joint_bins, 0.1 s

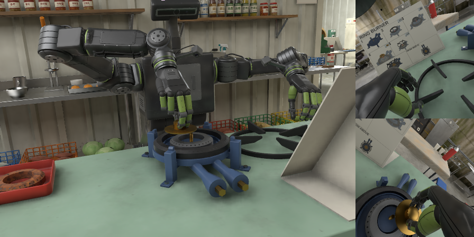R joints 124 41 -107 114 -100 74 -105, 483 -134 124, 0 0 -100, 100 -1 0, 25, tips 15 25 124, 24 64 125, 6 65 125, -10 42 56, -22 42 51. L joints 83 84 -71 132 -112 61 -123, 429 274 75, 15 -21 -97, -99 0 -15, 32, tips 15 -23 124, 21 -71 125, 4 -70 125, -12 -71 121, -27 -73 110. Torso joints 260. Base. Camera 1195 -368 325, -92 29 -25, 31 95 -5

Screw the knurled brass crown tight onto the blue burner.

127 126 129 132 126 126 130 27 128 128 128 128 128 128 128 128 128 128 128 128 128 128 128 128 128 128 128 128 128 128 85 128 128 128 128 128 128 128 128 128 128 128 128 128 128 128 128 128 128 128
